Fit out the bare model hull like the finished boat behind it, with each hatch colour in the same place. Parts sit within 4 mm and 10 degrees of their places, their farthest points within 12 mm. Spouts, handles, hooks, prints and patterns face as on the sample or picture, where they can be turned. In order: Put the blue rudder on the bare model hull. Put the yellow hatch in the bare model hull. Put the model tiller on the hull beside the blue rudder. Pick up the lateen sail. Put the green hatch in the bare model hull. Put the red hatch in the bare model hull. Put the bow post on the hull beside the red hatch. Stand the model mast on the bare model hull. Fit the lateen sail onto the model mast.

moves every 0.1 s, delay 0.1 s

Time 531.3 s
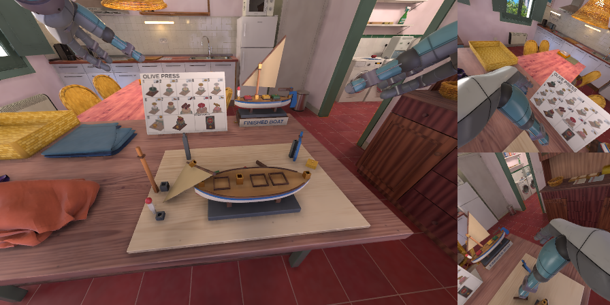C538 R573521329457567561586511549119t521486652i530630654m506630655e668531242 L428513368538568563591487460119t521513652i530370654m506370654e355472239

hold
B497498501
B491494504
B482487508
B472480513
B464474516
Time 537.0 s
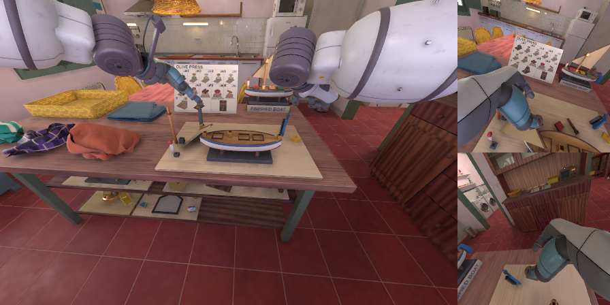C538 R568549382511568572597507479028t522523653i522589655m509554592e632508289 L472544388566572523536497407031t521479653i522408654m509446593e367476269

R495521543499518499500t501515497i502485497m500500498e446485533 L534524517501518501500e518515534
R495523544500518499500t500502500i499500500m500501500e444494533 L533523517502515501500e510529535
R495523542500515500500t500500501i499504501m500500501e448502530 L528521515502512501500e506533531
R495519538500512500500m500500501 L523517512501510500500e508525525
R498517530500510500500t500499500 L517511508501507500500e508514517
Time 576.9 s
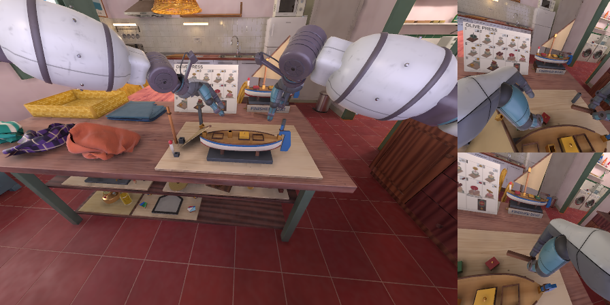C538 R543560387480597512542497591003t520538653i525569655m509556579e636536292 L494559397568574502503500400031t522478653i522407654m508446593e379489292

R510482477500483501500t503517495i502483494
R510488476500485501500
R509492477500487501500i502483493
R508501481499490501500t504517495
R506509486499492501500
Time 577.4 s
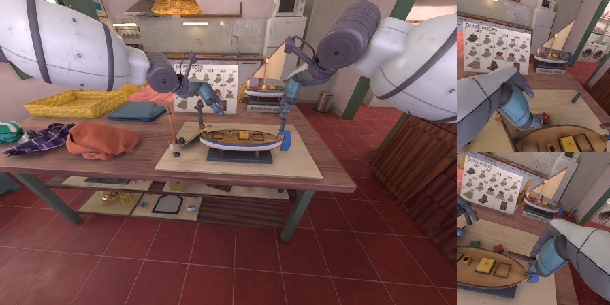C538 R548553375477597508519496598003t520538653i525568655m509556579e646535282 L494559397568574502503500400031t522478653i522407654m508446593e379489292

R503513493t503515496i502487495
R501511498t503510497i501492497
R500506500t503508498i501493498
hold
hold
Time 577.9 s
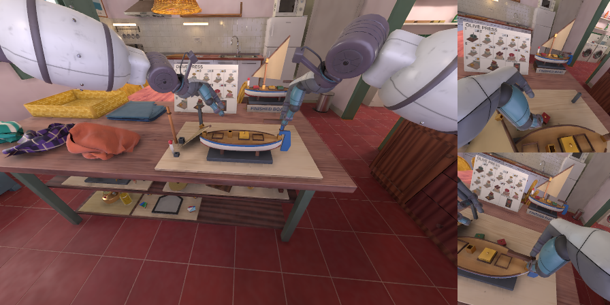C538 R549558373476597506514497599004t521538653i524569655m509556579e649539277 L494559397567574502503500400031t522478653i522407654m508446593e379489292

R500500500
hold
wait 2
R501502501502498501500
R501503502504497501500
R502503502505498501500t501509498i501490496
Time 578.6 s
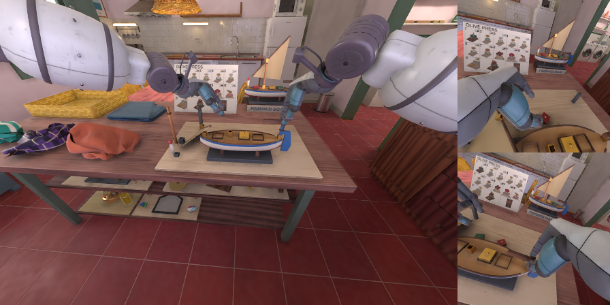C538 R549558373476597507513496599004t522538653i524569655m509556579e650539277 L494559397568574502503500400031t522478653i522407654m508446593e379489292

R502502502504498501500t501508498i501491497
R501503501502499501500
R500503500e502498497
R499503500
R500502500
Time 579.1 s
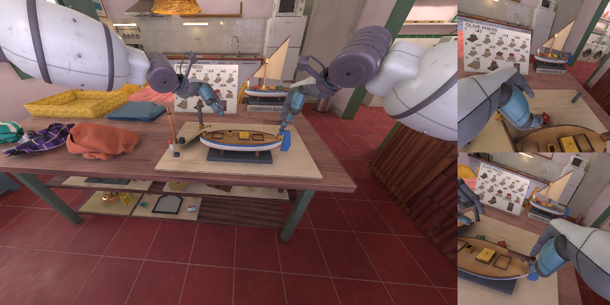C538 R549560374474596511510491599004t521538653i524569655m509556579e652540274 L494559397567574502503500400031t522478653i522407654m508446593e379489292

R500504500
hold
R500502500
hold
hold
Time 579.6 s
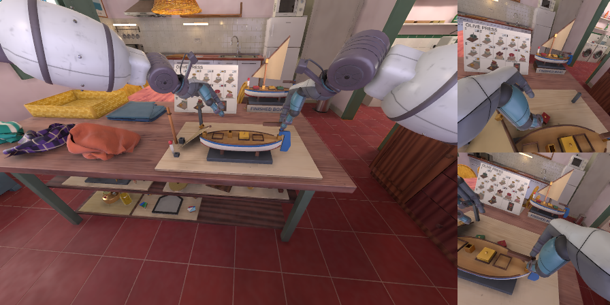C538 R549561374474596511510491599004t521538653i524569655m509556579e652541274 L494559398567574502503500400031t522478653i522407654m508446593e379489292

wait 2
R500503500500500501500
R500505500
R500506500500501502500i502490497
R500505500t502510498i502489496
Rt502512497i502487495
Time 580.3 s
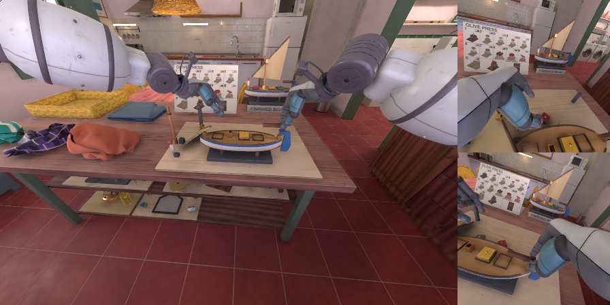C538 R549563374473595512511491599004t521538653i524569655m509556579e652542274 L494559398567574502503500400031t522478653i522407654m508446593e379489292

Rt502514497i502486495
Rt502513497i502488496
R500501500t501508498i501493497
Ri501492497
R500501500
